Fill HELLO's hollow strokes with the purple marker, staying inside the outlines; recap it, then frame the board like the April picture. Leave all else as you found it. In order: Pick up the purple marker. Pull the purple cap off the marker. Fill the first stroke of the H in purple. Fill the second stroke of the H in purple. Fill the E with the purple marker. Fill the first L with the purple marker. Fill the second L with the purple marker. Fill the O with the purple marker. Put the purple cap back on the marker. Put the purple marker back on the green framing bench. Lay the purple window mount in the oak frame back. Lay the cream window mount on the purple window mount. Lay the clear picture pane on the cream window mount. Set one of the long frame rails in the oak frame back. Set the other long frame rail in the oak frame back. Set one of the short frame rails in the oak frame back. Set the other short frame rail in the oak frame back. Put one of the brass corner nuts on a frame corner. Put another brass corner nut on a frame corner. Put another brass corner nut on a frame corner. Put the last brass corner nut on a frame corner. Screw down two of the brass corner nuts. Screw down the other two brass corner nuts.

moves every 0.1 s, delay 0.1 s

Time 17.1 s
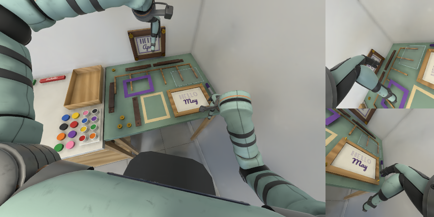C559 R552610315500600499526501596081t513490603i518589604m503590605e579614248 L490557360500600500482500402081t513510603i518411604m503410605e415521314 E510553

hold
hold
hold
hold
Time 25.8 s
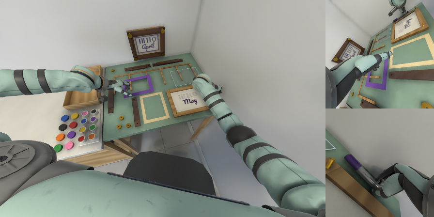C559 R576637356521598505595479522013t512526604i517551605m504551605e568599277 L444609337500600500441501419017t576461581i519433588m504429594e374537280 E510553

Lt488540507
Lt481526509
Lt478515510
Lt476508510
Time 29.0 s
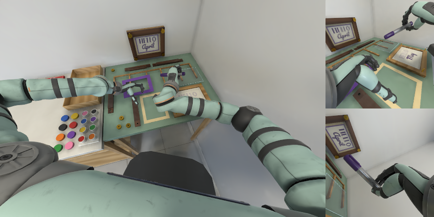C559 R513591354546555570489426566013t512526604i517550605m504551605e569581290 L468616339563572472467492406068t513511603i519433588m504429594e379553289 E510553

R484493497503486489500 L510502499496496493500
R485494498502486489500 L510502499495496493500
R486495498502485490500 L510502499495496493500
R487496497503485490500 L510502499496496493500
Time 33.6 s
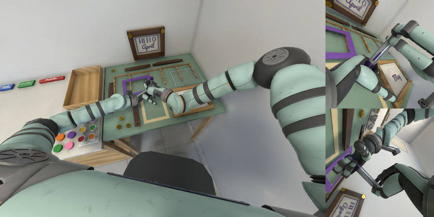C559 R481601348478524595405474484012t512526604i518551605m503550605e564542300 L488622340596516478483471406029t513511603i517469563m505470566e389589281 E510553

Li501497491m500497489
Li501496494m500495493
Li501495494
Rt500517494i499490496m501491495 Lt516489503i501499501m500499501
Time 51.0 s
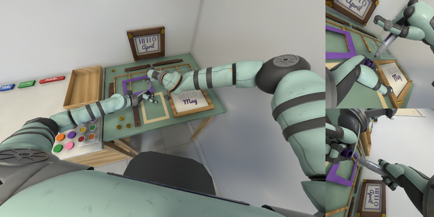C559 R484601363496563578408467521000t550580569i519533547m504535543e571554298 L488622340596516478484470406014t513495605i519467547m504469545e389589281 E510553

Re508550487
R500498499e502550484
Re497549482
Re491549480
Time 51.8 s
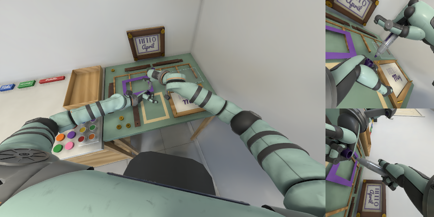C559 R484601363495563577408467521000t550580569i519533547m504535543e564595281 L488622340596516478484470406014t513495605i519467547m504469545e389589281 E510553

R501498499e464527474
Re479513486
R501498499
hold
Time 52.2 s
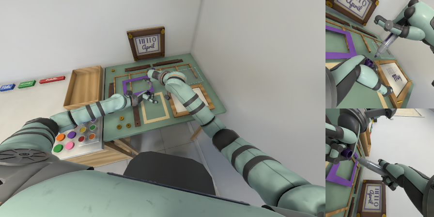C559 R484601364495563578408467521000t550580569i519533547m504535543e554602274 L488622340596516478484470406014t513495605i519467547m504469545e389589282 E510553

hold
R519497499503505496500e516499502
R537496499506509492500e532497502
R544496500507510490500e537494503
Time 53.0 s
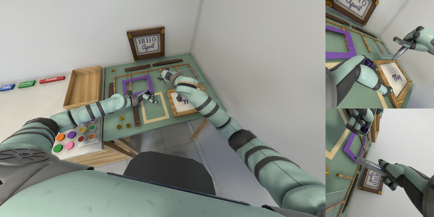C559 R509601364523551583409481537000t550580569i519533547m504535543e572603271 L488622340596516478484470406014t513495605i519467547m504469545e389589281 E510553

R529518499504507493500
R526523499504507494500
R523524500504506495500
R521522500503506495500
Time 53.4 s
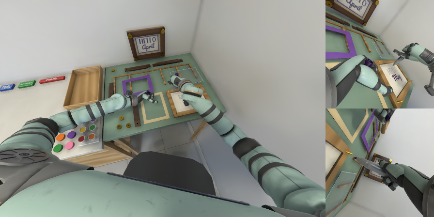C559 R521610365536542583412487545000t550580569i519533547m504535543e574607265 L488622340596516478484470406014t513495605i519467547m504469545e389589281 E510553

R518518499502505496500
R512513499502503497500
R507507499501502498500
R504502499
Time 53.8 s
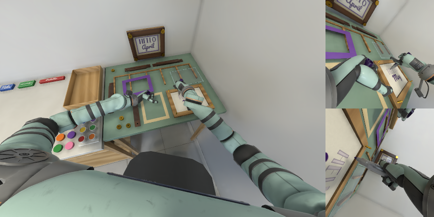C559 R528618365544537582414491550000t550580569i519533547m504535543e574610261 L488622340596516478484470406014t513495605i519467547m504469545e389589281 E510553

hold
hold
hold
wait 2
R500503499
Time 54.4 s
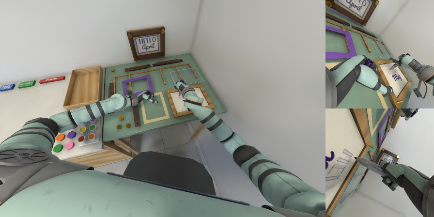C559 R529618365544537581414491551000t550580569i519533547m504535543e575610261 L488622340596516478484470406014t513495605i519467547m504469545e389589281 E510553

R500507499
R500504499
hold
hold
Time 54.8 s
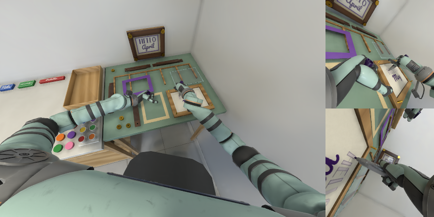C559 R528620365544538581414491551000t550580569i519533547m504535543e574610260 L488622340596516478484470406014t513495605i519467547m504469545e389589281 E510553

R500499499
hold
R501499499
hold
hold
hold
R501499499
hold
hold
R500499499
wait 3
R501499499
hold
hold
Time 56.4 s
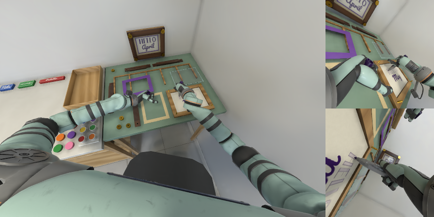C559 R528621365544538581414491551000t550580570i519533547m504535543e574610260 L488622340596516478484470406014t513495605i519467547m504469545e389589281 E510553

hold
hold
R500499499
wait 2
R501499499
hold
R501499498
R502499495
R503499491
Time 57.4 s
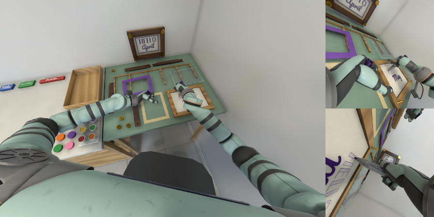C559 R528621364544538581414491551000t550580569i519533547m504535543e574611260 L488622340596516478484470406014t513495605i519467547m504469545e389589281 E510553

R503499490
R503499490
hold
hold
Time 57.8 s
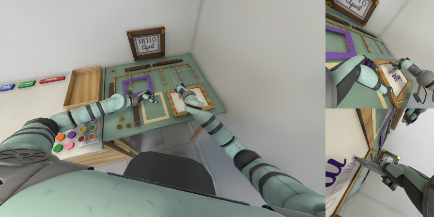C559 R529621361544538581414491551000t550580569i519533547m504535543e575612257 L488622340596516478484470406014t513495605i519467547m504469545e389589281 E510553

R500499504
R498499510
R498499513501500500500
R498498512
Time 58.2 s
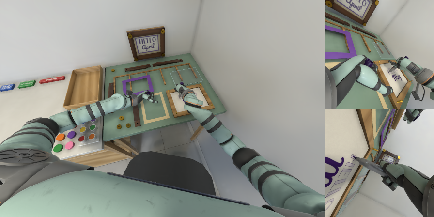C559 R528621366544538581414491551000t550580569i519533547m504535543e574611260 L488622340596516478484470406014t513495605i519467547m504469545e389589282 E510553

R499497507
R500496502
R499495500
R498496500
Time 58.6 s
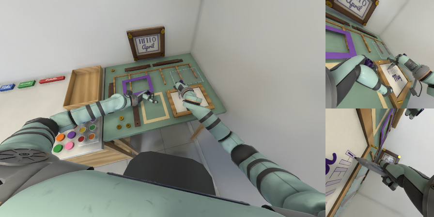C559 R528620367544537582414491551000t550580569i519533547m504535542e573610262 L488622340596516478484470406014t513495605i519467547m504469545e389589281 E510553

R498497500
hold
hold
hold
R501499499
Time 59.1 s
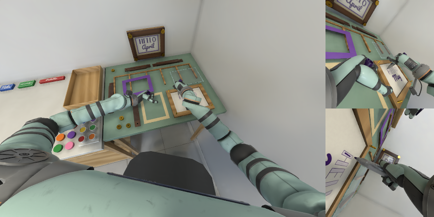C559 R527620367544537582414491551000t550580569i519533547m504535542e572610262 L488622340596516478484470406014t513495605i519467547m504469545e389589281 E510553

R501500499
R501501498
R501502497
R502500492
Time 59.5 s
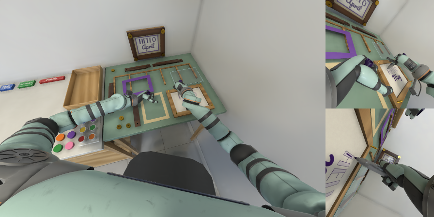C559 R527621367544537582414490551000t550580569i519533547m504535542e572610262 L488622340596516478484470406014t513495605i519467547m504469545e389589281 E510553

R504499486
R505499482
R505499483
R504499489
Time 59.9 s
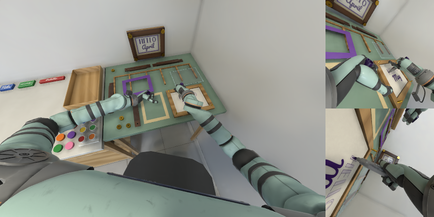C559 R529621360544537582414490551000t550580569i519533547m504535542e574612257 L488622340596516478484470406014t513495605i519467547m504469545e389589281 E510553

R502499497500500500500
R499499506
R497499514
R497499517
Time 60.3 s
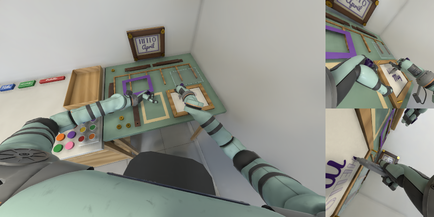C559 R528621364544538581414491551000t550580570i519533547m504535542e574611259 L488622340596516478484470406014t513495605i519467547m504469545e389589282 E510553

R497499516
R499499510
R501499501
R503498492
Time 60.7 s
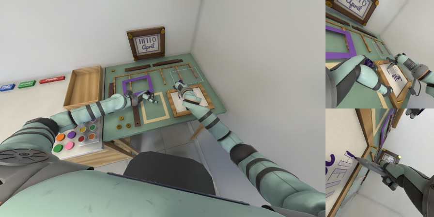C559 R528621367544538581414491551000t550580570i519533547m504535542e572610262 L488622340596516478484470406014t513495605i519467547m504469545e389589281 E510553

R505498485
R505499481
R505499482
R503499488e507501494
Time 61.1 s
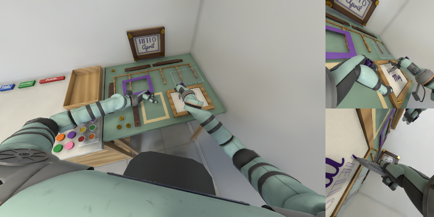C559 R529621361544538582414490551000t550580570i519533547m504535542e575612257 L488622340596516478484470406014t513495605i519467547m504469545e389589281 E510553

R501499497e504499501
R500499507
R498499513
R497499517
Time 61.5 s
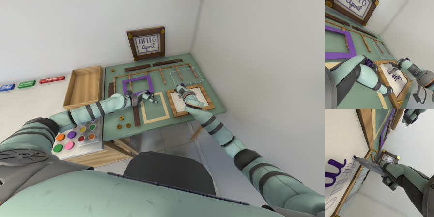C559 R528621364544538581414491551000t550580569i519533547m504535542e575611259 L488622340596516478484470406014t513495605i519467547m504469545e389589282 E510553

R497499516
R498499510
R501499502
R504498492
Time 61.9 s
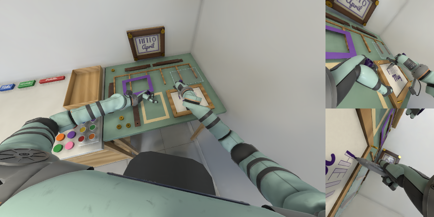C559 R528621368544538581414491551000t550580569i519533547m504535542e573609263 L488622340596516478484470406014t513495605i519467547m504469545e389589281 E510553

R505498484
R505498481
R505499482
R504499489
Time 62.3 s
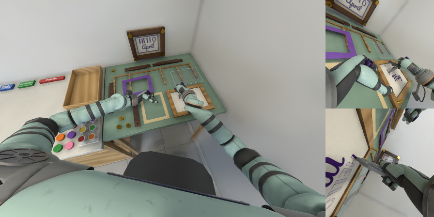C559 R529621361544538582414490551000t550580569i519533547m504535542e576612257 L488622340596516478484470406014t513495605i519467547m504469545e389589281 E510553

R502499497
R499499506
R497499514
R496499517
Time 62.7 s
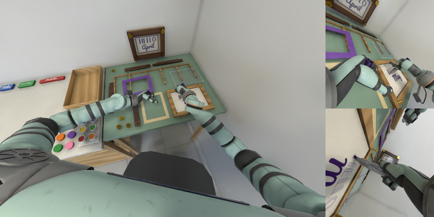C559 R529621365544538581414491551000t551580570i519533547m504535542e575611259 L488622340596516478484470406014t513495605i519467547m504469545e389589282 E510553

R497499516
R499499509
hold
R503499492
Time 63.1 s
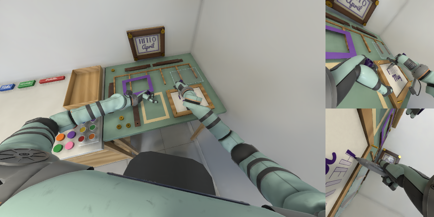C559 R528621368544538581414491551000t551580570i519533547m504535542e573609262 L488622340596516478484470406014t513495605i519467547m504469545e389589281 E510553

R505498484
R506498481
R505499482
R503499489
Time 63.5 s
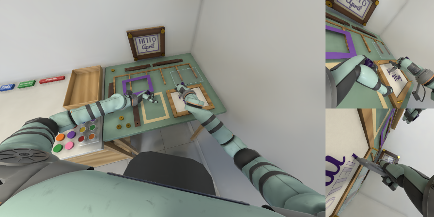C559 R530621361544538582414490551000t551580570i519533547m504535542e576612257 L488622340596516478484470406014t513495605i519467547m504469545e389589281 E510553

R502499497
R499499506
R497499513
R496499517
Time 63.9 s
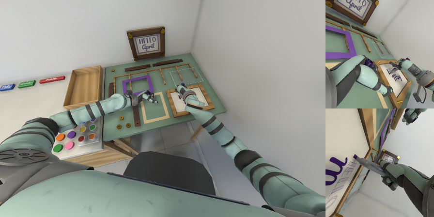C559 R529621364544538581414491551000t551580570i519533547m504535542e575611259 L488622340596516478484470406014t513495605i519467547m504469545e389589282 E510553

R497499516
R498499509
hold
R499498499
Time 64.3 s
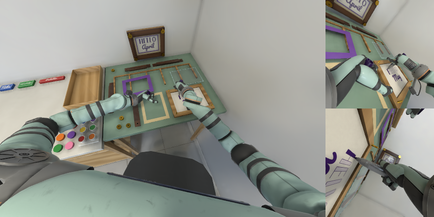C559 R528621368544538581414491551000t551580570i519533547m504535542e573609262 L488622340596516478484470406014t513495605i519467547m504469545e389589281 E510553

R497498498
hold
hold
R500499498
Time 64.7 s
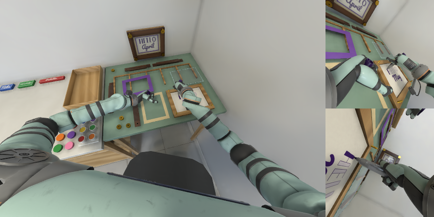C559 R527621368544537582414491551000t551580570i519533547m504535542e572610262 L488622340596516478484470406014t513495605i519467547m504469545e389589281 E510553

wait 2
R501498499
R501497499
R505496500
R508497501
R510498501
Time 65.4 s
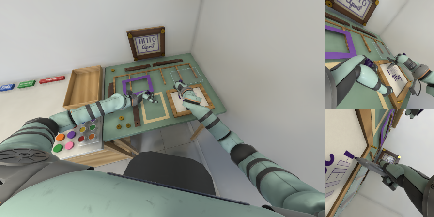C559 R528620368544538582414490551000t551580570i519533547m504535542e573609262 L488622340596516478484470406014t513495605i519467547m504469545e389589281 E510553

R510498500
R506499500
R503501498
R503500492
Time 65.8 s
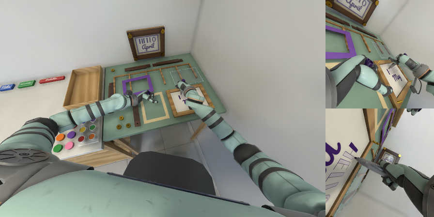C559 R531621368544537582414490551000t551580570i519533547m504535542e575609262 L488622340596516478484470406014t513495605i519467547m504469545e389589281 E510553

R504499486
R504499482
R504499482
R504499489
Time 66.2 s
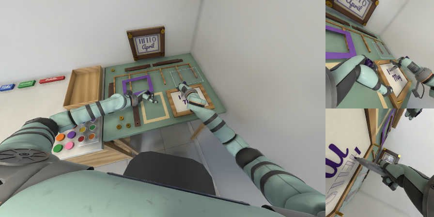C559 R533621363544537582414490551000t551580570i519533547m504535542e578611256 L488622340596516478484470406014t513495605i519467547m504469545e389589281 E510553

R502499498
R499499507
R497499513
R496499516
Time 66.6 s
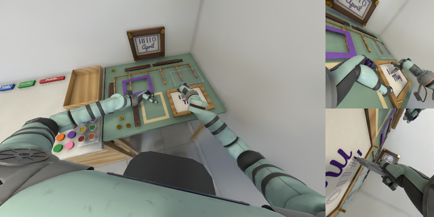C559 R533621363544538582414490551000t551580570i519533547m504535542e577610259 L488622340596516478484470406014t513495605i519467547m504469545e389589282 E510553

R497499516
R499499510
R501499502
R503499492
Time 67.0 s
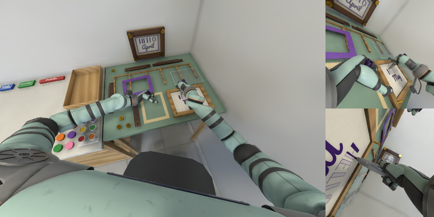C559 R531621369544538581414491551000t551580570i519533547m504535542e575609262 L488622340596516478484470406014t513495605i519467547m504469545e389589281 E510553

R505499484
R506499481e510504487
R505499482
R504499489
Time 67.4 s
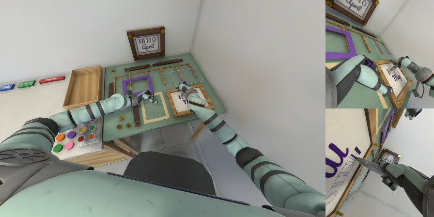C559 R533621362544538582414490551000t551580570i519533547m504535542e578611257 L488622340596516478484470406014t513495605i519467547m504469545e389589281 E510553

hold
R499499506
R497499513
R496499516
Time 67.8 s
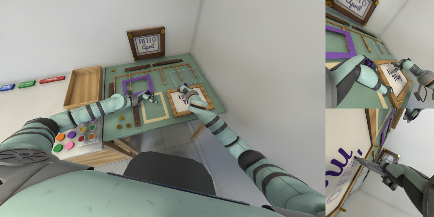C559 R533621364544538582414490551000t551580570i519533547m504535542e577610259 L488622340596516478484470406014t513495605i519467547m504469545e389589282 E510553

R497499516
R499499510
R501499502
R503499492
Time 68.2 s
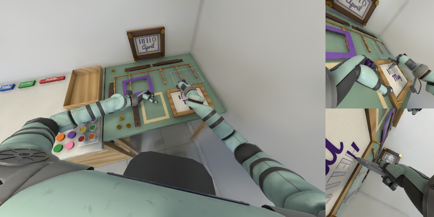C559 R532621369544538581414491551000t551580570i519533547m504535542e576608263 L488622340596516478484470406014t513495605i519467547m504469545e389589281 E510553

R505499484
R506499481
R505499482
R503499488
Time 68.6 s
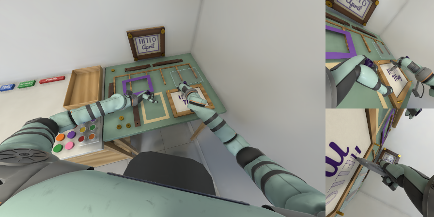C559 R534621362544538582414490551000t551580570i519533547m504535542e578611257 L488622340596516478484470406014t513495605i519467547m504469545e389589281 E510553

R502499496
R500499506
R497499513
R496499516
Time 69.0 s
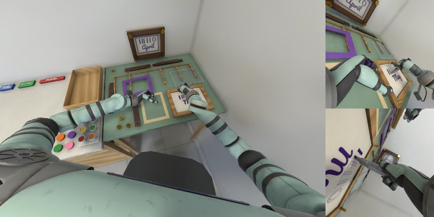C559 R533621365544538581414490551000t551579570i519533547m504535542e577610259 L488622340596516478484470406014t513495605i519467547m504469545e389589282 E510553

R497499516
R499499510
R501499501
R503499492
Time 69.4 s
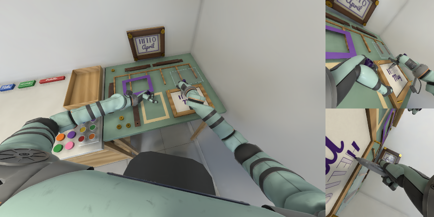C559 R532621369544538581414491551000t551579570i519533547m504535542e576608262 L488622340596516478484470406014t513495605i519467547m504469545e389589281 E510553

R505498485
R506499481
R505499482
R503499489
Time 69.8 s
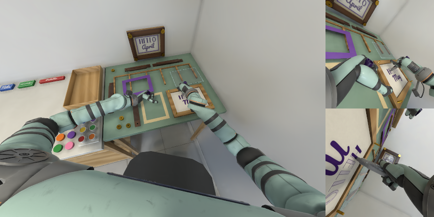C559 R534621362544538582414490551000t551580570i519533547m504535542e578611257 L488622340596516478484470406014t513495605i519467547m504469545e389589281 E510553

R502499496
R500499506
R497499513
R496499516
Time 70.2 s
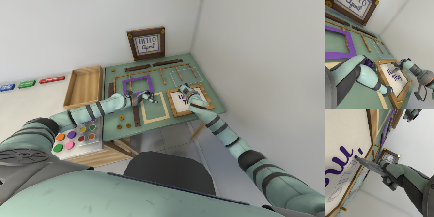C559 R533621365544538581414490551000t551579570i519533547m504535542e578610259 L488622340596516478484470406014t513495605i519467547m504469545e389589282 E510553

R497499516
R498499510
hold
R499499498
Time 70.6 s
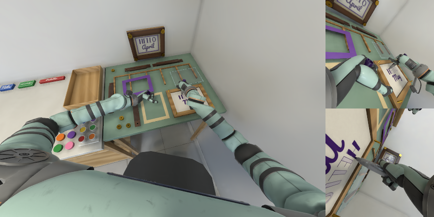C559 R532621369544538581414491551000t551579570i519533547m504535542e576608263 L488622340596516478484470406014t513495605i519467547m504469545e389589281 E510553

R497499497
hold
hold
hold
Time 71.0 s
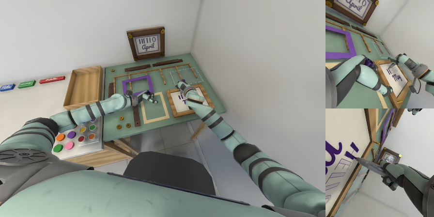C559 R531621369544538582414491551000t551579570i519533547m504535542e575609262 L488622340596516478484470406014t513495605i519467547m504469545e389589281 E510553

R501498498
R502497499
R507496500
R511497500
R509499500
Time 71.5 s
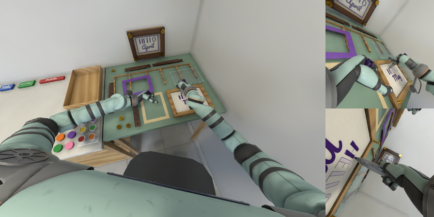C559 R534621369544537582414491551000t551579570i519533547m504535542e577608262 L488622340596516478484470406014t513495605i519467547m504469545e389589281 E510553

R504500498
R503500492
R504499486
R505499482
